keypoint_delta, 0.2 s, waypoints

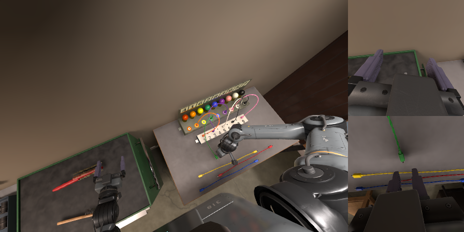R 324 881 67, 11 98 -19, 87 0 50, 26. L -304 639 13, -27 40 87, 96 18 22, 94. Base. Head -25 68. Camera 989, 0 93 37, 100 0 0

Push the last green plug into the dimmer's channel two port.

R482541511521489468520489468 L500500500500500500500501500 E501500
